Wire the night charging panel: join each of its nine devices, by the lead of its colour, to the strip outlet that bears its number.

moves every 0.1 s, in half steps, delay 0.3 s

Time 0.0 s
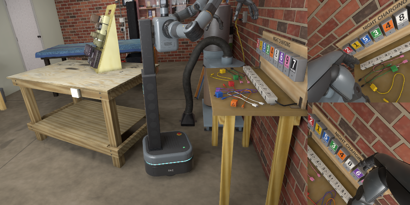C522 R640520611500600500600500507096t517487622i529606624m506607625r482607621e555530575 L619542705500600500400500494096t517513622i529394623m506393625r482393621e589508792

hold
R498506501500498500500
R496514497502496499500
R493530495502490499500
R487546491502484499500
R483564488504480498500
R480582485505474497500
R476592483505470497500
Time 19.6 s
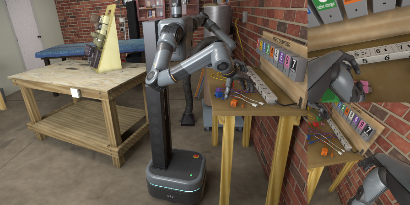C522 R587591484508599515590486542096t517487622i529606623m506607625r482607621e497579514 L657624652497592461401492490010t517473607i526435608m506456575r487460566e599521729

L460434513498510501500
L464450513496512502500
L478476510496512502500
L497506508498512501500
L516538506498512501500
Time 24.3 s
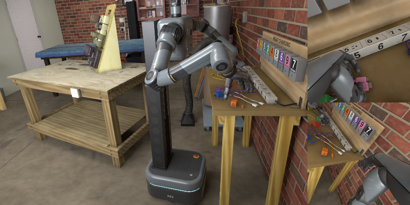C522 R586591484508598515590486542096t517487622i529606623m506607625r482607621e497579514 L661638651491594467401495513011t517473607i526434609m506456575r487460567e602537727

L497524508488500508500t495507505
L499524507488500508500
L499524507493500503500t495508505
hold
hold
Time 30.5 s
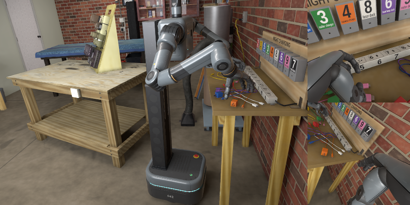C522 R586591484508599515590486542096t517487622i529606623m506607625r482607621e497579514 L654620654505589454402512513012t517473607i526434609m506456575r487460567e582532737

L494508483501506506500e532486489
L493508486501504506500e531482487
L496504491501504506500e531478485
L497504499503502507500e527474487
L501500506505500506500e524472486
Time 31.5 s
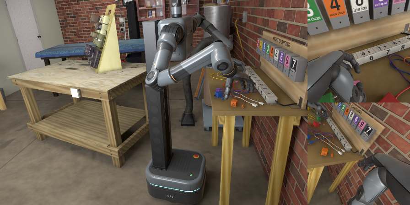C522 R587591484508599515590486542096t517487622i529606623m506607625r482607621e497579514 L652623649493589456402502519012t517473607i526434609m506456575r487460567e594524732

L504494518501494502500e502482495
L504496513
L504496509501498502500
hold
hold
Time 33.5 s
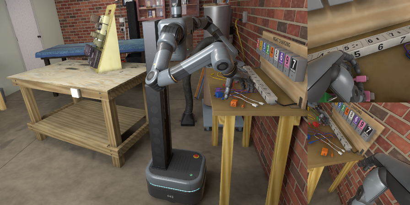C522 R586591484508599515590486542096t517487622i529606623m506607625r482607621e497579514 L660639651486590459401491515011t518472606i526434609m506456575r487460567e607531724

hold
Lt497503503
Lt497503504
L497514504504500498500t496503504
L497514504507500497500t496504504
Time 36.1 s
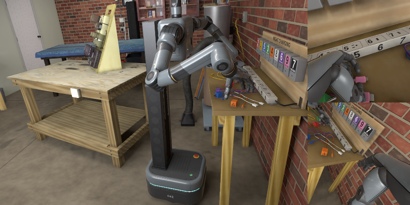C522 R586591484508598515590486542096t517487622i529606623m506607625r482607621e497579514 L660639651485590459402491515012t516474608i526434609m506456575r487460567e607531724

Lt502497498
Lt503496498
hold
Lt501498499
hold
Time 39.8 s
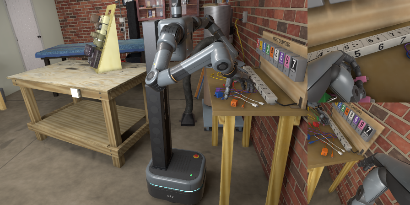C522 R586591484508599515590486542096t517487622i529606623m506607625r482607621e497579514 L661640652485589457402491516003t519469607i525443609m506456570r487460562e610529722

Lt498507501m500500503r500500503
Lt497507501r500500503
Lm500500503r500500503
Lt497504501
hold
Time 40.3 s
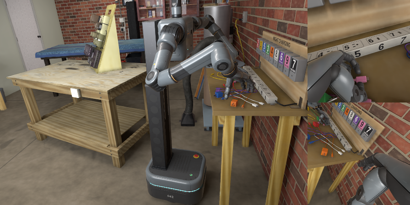C522 R587591484508599515590486542096t517487622i529606623m506607625r482607621e497579514 L661640652485589457402491516012t519474607i526435609m506456573r487460564e610529722

L497504504t497502501
L497500504
L501496506t498501500
L503492510t499500500
L506490513t500499500
L506494513t501496500
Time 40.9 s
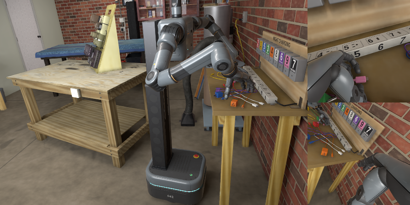C522 R586591484508599515590486542096t517487622i529606623m506607625r482607621e497579514 L660640652484589457402490516016t516477608i526434609m506456575r487460566e610528722

L507496510
hold
hold
L498500501t501499500
hold
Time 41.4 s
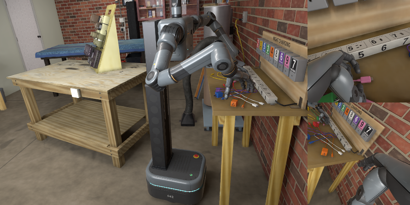C522 R587591484508599515590486542096t517487622i529606623m506607625r482607621e497579514 L662638655485589457402491516013t516474608i526434609m506456575r487460566e613523719

hold
L500504500500498500500
L501508502500496500500
L500514504500496500500
L500514504500496500500
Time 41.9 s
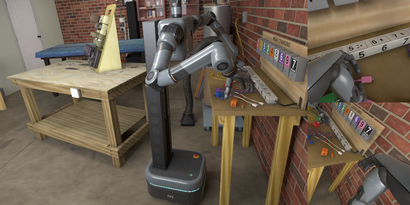C522 R587591484508599515590486542096t517487622i529606623m506607625r482607621e497579514 L662638655485589457402491516011t517473608i526434609m506456575r487460566e612524720

L500510504
L499510503
hold
Lt499500500
hold
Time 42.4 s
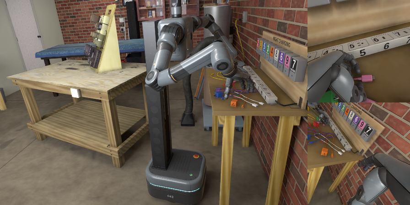C522 R586590484508599515590486542096t517487622i529606623m506607625r482607621e497579514 L662640655486589457401490513011t518473608i526434609m506456575r487460566e610528722

hold
L501508502t500495500i500505500
L501506502
L502506504
Li499505500
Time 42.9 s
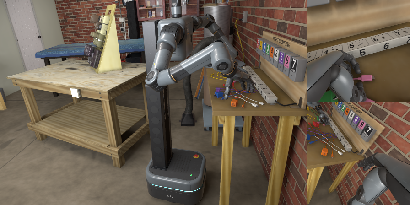C522 R586591484508599515590486542096t517487622i529606623m506607625r482607621e497579514 L662640655485589457401490513011t518473607i526434609m506456575r487460566e610528722

Lt500497500i499505500
hold
Lt500497500i500505500
Li500505500
Lt500501500i500501499
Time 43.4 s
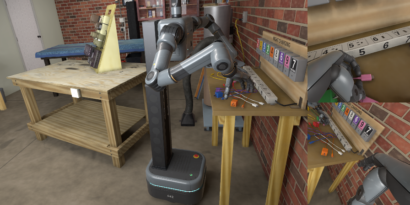C522 R586591484508599515590486542096t517487622i529606623m506607625r482607621e497579514 L662641655485589457401490513002t518468607i525443609m506456575r487460566e610528722

Lt500496498i500505497m500500498r500500499
Lt501493497i500507495m500500497r500500497
L499502503t500491496i499508495
Lt501490496i500509494m500500497r500500497
L499500503i499510494m500500497r500500497
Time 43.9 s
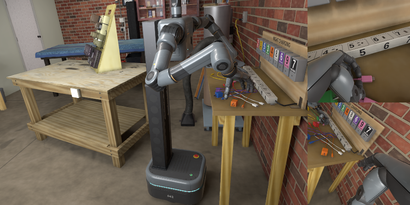C522 R586591484508599515590486542096t517487622i529606623m506607625r482607621e497579514 L662641655486589457401490513002t518468607i525445609m506456574r487460566e610529722

L499496503t502489496i499511494m500500497
L498490501t502490497i499510495m500500497r500500497
L499480498t502494498i500506497m500500497r500500497
L496466500500498500500i500503499m500500497
L489456501498496501500m500500497r500499497
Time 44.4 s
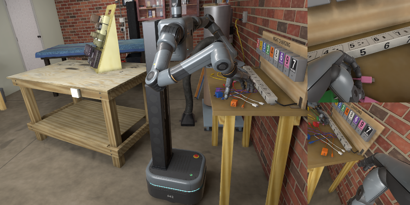C522 R587591484508599515590486542096t517487622i529606623m506607625r482607621e497579514 L662640655486589457401490513000t517464606i524449607m506456569r487460561e609527722

L487446502499496503500m500500497
L482438500500496504500t501496499e463464520
L477436493500492504500t501495498i500504498m500499498r500499499
L472438484501486506500
L468440466503476510500t501494498i499506498
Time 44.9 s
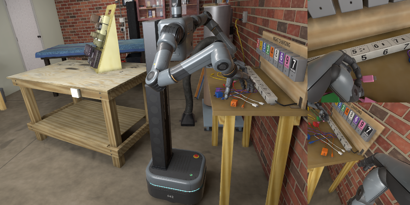C522 R587591484508599515590486542096t517487622i529606623m506607625r482607621e497579514 L660631656486589456401490510000t517464607i524449608m506456565r487459557e605521725

L463444451502468514500t501493497i499507496r500499500
L460448435502458514500t502491497i500508496
L454452422505450515500t502490495i499509494
L452454414505446515500t503489495i499510494
L452456410504444513500
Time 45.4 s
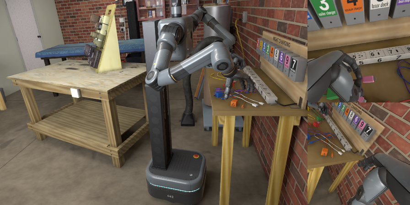C522 R587591484508599515590486542096t517487622i529606623m506607625r482607621e497579514 L652614650487588455402482493000t516464607i524450608m506455563r486458556e597513728

L459462406504442509500t503489495e607548422
L470468406505442506500i499510493e616552391
L486478402507442505500
L501486397508442503500
L518494396508442498500
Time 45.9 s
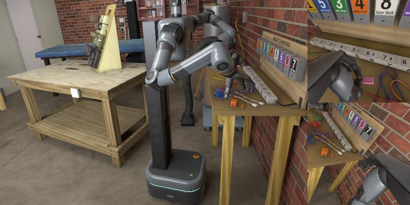C522 R586590484508599515590486542096t517487622i529606623m506607625r482607621e497579514 L640602628499589455421472446000t515463607i524450609m506455563r486457557e614520718

L530500397509442496500t504489495i499510493e549528339
L536502396510442493500e529500335
L539502397508446489500e508474334
L542502404509450487500i499511492e491466349
L546502416509454487500e477468360
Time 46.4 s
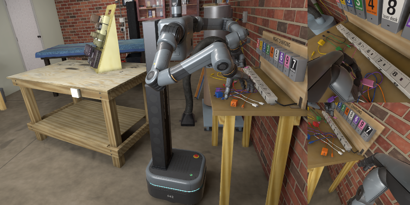C522 R587591484508599515590486542096t517487622i529606623m506607625r482607621e497579514 L644599599523592469466478408000t515461607i524451609m506455563r486457557e637533669

L550502434507462488500e468478382
L555500449504472489500e465484408
L551500467501482493500
L545498483502490495500
L532500493501494497500
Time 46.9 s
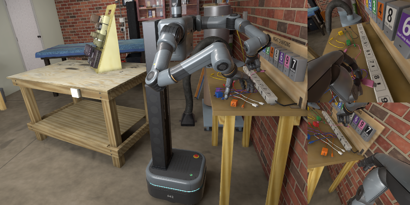C522 R586591484508599515590486542096t517487622i529606623m506607625r482607621e497579514 L656599578541591491503488401000t515461607i524451609m506455563r486457557e633527638

L521500497t503491495i499510493
L509500500499500498500t503492496i499509494
L503500501t503495498i500506496
hold
hold
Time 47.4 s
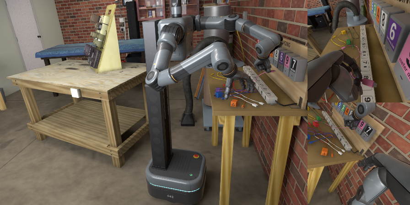C522 R587591484508599515590486542096t517487622i529606623m506607625r482607621e497579514 L666599573545589497513490401000t515461607i524451609m506455563r486457557e628527628

hold
hold
hold
hold
hold
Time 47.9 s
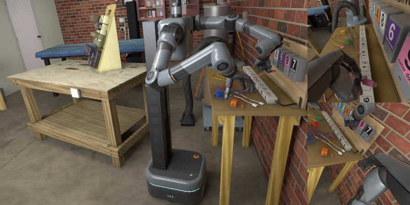C522 R587591484508599515590486542096t517487622i529606623m506607625r482607621e497579514 L667599573546589496513489401000t515461607i524451609m506455563r486457557e628527628

hold
hold
hold
hold
hold
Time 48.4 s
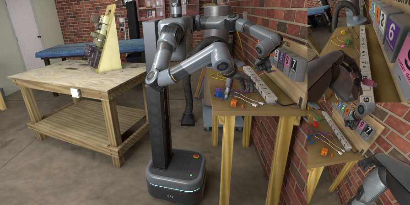C522 R587591484508599515590486542096t517487622i529606623m506607625r482607621e497579514 L667599573546589496513489401000t515461607i524451609m506455563r486457557e628527628

hold
L502500504500498500500 B500500499
R497500499 L503500505 B500500497
R492500497500502500500 L502500508 B500500493
R487500495 L502500508500498500500 B500500490
R486500494500502500500 L503500510 B500500487
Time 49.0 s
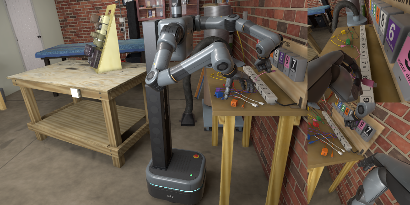C522 R586591484508599515590486542096t517487622i529606623m506607625r482607621e497579514 L667599573546589497514489402000t515461607i524451609m506455563r486457557e628527628

R487500495500502500500 L504498513500496500500 B500500485
R488500497500504500500 L505500520500496500500 B500500482
R489498496 L509500527500494500500 B500500481
R492498497 L511500532500494500500 B500500480
R495500498 L513500536500492500500 B500500479
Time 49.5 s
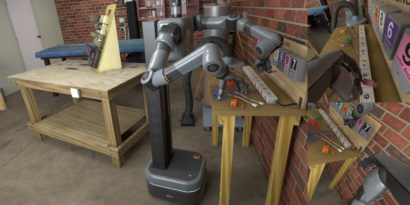C522 R577591480509599515592486536096t517487622i529606623m506607625r482607621e491579516 L666599570545589496512489401000t515461607i524451609m506455563r486457557e629527626

R495500498500502500500 L514500538500492500500 B500500478
R495500498 L515498540500492500500 B500500477
R496500500 L514498542501492502500 B500500477
L514500542501490502500 B500500477
L516500543500490500500 B500500478
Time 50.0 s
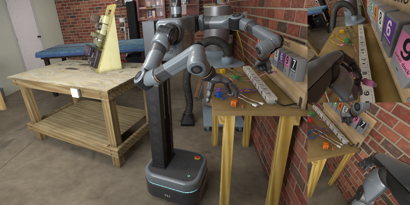C522 R564591476510598514595486527096t517487622i529606623m506607625r482607621e482579520 L665599568546589495510489401000t515461607i524451609m506455563r486457557e634526625

L516500543500492500500 B500500478
R503500501 L516500543500492500500 B500500480
R505500502 L514500542500490500500 B500500481
R507498501500498500500 L514500538502492499500 B500500483
R507498501 L513500536502492499500 B500500485
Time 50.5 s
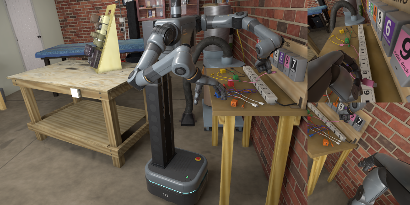C522 R550591473512598513597486518096t517487622i529606623m506607625r482607621e472579525 L665599568545589495510489401000t515461607i524451609m506455563r486457557e639524624

R509500500500498500500 L511500532500492500500 B500500488
R512500501 L509500529501494502500 B500500491
R512500503500498500500 L510500524501496502500 B500500493
R512500503 L508500521500496500500 B500500495
R512500503500498500500 L505500515
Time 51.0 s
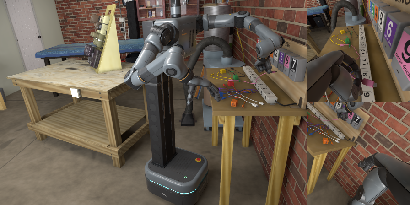C522 R544591472512598513598486514096t517487622i529606623m506607625r482607621e468579526 L665599570546589496512489401000t515461607i524451609m506455563r486457557e642524625

R512498501500498500500 L503500512500498500500
R510498502500498500500 L503500510500498500500
L503500505500498500500
R503500501 L502500504
R503500501
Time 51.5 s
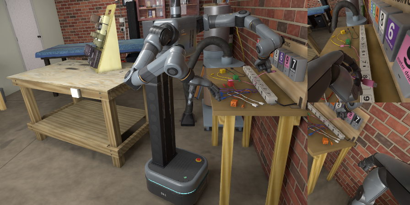C522 R546591472512598513598486515096t517487622i529606623m506607625r482607621e468579526 L666599572545589496513489401000t515461607i524451609m506455563r486457557e644523627

hold
hold
hold
L498500501498496501500
L497500499495490504500
L496500500491482509500
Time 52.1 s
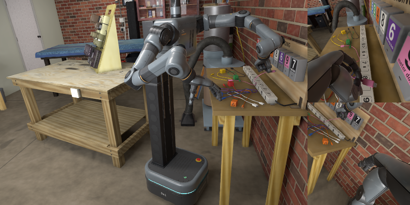C522 R547591472512598513598486515096t517487622i529606623m506607625r482607621e469579525 L667599573545589497514489402000t515461607i524451609m506455563r486457557e644523628

L494500501486476511500
L494500501484472512500
L494502501485470514500
L493502499485470514500
L494500501486472511500
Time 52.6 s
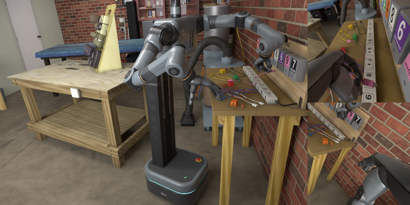C522 R547591472512598513598486515096t517487622i529606623m506607625r482607621e469579525 L665599573540592496529483406000t515461607i524451609m506455563r486457557e645524630

L496500500490480507500
L496500500494488505500
hold
L500500500498498501500
hold
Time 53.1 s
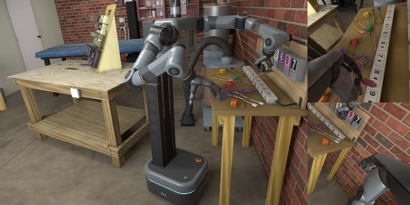C522 R547591472512598513598486515096t517487622i529606623m506607625r482607621e469579525 L663600573532595494552477418000t515461607i524451609m506455563r486457557e646527634

hold
L513500498
L525500497
L535500494
L540500492
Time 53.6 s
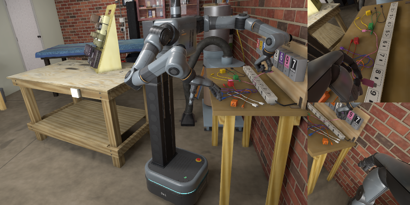C522 R547591472512598513598486515096t517487622i529606623m506607625r482607621e469579525 L663600573531595493554476419000t515461607i524451609m506455563r486457557e646528635

L540500492
L539498494
L531500496
L523500498
L516500497
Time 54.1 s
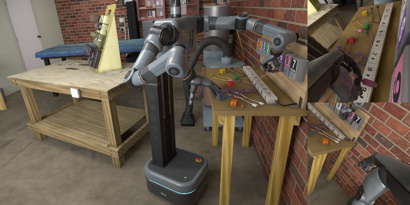C522 R547591472512598513598486515096t517487622i529606623m506607625r482607621e469579525 L673600571531595493554477419000t515461607i524451609m506455563r486457557e645529631

L513500496
L511498499
L509496500
L507494501
Lt503494497i499507495
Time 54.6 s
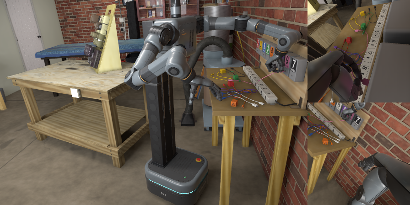C522 R547591472512598513598486515096t517487622i529606623m506607625r482607621e469579525 L679600570531595493554476419000t515461607i524451609m506455563r486457557e644529627

L505498502t503493497i499508495
Lt504492496i500509494
L504500500t504491496i499510493
Lt504491495i499511492
Lt504490495
hold
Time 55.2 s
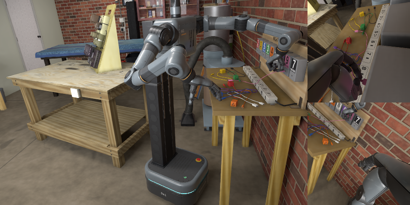C522 R547591472512598513598486515096t517487622i529606623m506607625r482607621e469579525 L680599570531595493554476419000t515460607i524450610m506455563r486457557e644529627

L506500499t505487493i499514489
L510500497t505486492i499515488
L513500498
L511500499
hold
hold
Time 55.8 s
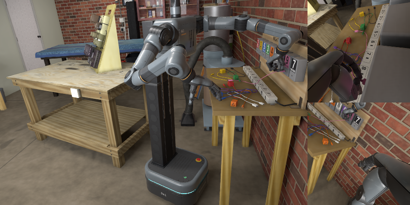C522 R546590472512598513598486515096t517487622i529606623m506607625r482607621e469579525 L680599570531595493554476419000t515459607i524450610m506455563r486457557e644529626

hold
L509500500
L511502499
L513502498
L515502499
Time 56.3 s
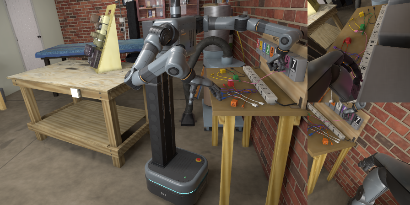C522 R547591472512598513598486515096t517487622i529606623m506607625r482607621e469579525 L681599570531595493554476419000t515459607i524450610m506455563r486457557e644529626

hold
hold
hold
L512502501t505488493i499515489
L509502500t505489493
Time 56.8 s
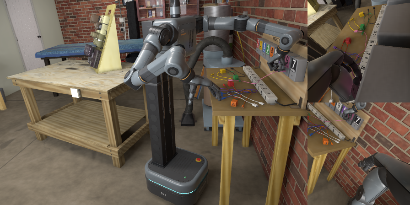C522 R546590472512598513598486515096t517487622i529606623m506607625r482607621e469579525 L681599569531595493554477419000t515459607i524450610m506455563r486457557e643529625

L503500501501500497500t505490494i499514490
L498500501502500495500
L498500501503498488500i499513490
L497500499504496480500t504490495
L497500499504494480500t504491495i499511491
L500500500504496485500t504492496i499510492
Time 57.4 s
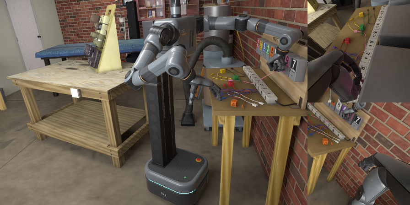C522 R547591472512598513598486515096t517487622i529606623m506607625r482607621e469579525 L681599570534594494553475419000t515459607i524450610m506455563r486457557e644529626

L500500500503498492500t504494496i500509493
Lt503496498i499507495
Lt503495498i499508495
Lt504494497i500509494
hold
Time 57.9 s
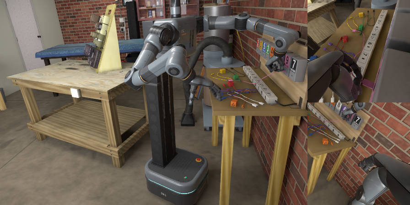C522 R547591472512598513598486515096t517487622i529606623m506607625r482607621e469579525 L681599570546589498552471420000t515459607i524450610m506455563r486457557e643527626

Lt503498498i500503496m500501503r500501502
Lt503508500i501491499m500500506r500502506
Lt503514501i502484499m500502508r500501507
Lt503515502i502482501m500500506r500501505
Lt501512502i501489501m500500506r500501505
Lt500505500m500500504
hold
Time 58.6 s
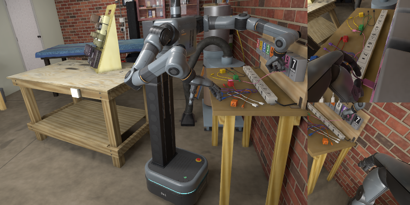C522 R547591472512598513598486515096t517487622i529606623m506607625r482607621e469579525 L681598570546589498552471420003t517468607i525440609m506456570r487459562e643527626

Lt500499500
Lt500499500
L498498501
L496496500
L489492501
L481484502
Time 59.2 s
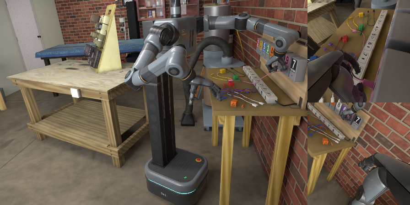C522 R547591472512598513598486515096t517487622i529606623m506607625r482607621e469579525 L681598570546589498552471420013t517475608i526433609m506456575r487460566e643527626

L475476503
L471474505
L471476505
L479482503
L487490502
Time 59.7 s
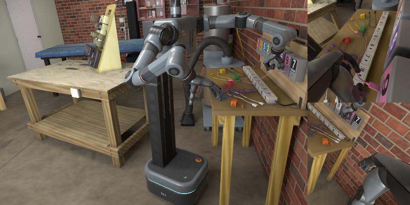C522 R547591472512598513598486515096t517487622i529606623m506607625r482607621e469579525 L676595570546589498552471420013t517475608i526433609m506456575r487460566e644525628

L494496501
hold
hold
hold
L492498502
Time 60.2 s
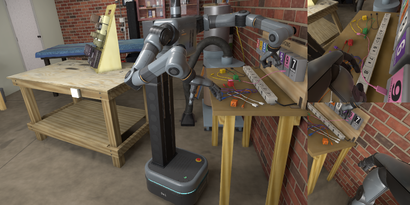C522 R547591472512598513598486515096t517487622i529606623m506607625r482607621e469579525 L672591571546589498552471420013t517475608i526433609m506456575r487460566e645523631

L482498504
L468496507
L455496513501500502500
L448496525502502504500
L444496540503502505500
L450498557503504507500
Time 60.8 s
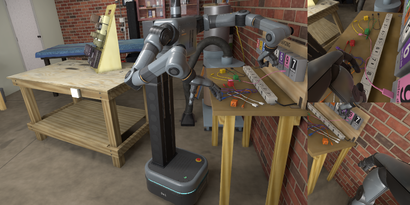C522 R547591472512598513598486515096t517487622i529606623m506607625r482607621e469579525 L667591572546589498552471420013t517475608i526433609m506456575r487460566e645522632

L460500573506504508500
L472500589507504510500
L480500601507506510500
L485500607508506512500
L488500608508506512500
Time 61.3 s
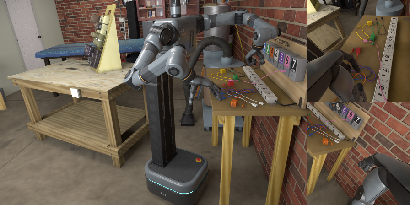C522 R547591472512598513598486515096t517487622i529606623m506607625r482607621e469579525 L654590586541591499551476417013t517475608i526433609m506456575r487460566e647520644

L488500608508506512500
L488502608508506512500
L488500608508504512500
L488500608508504512500
L488500608508506512500
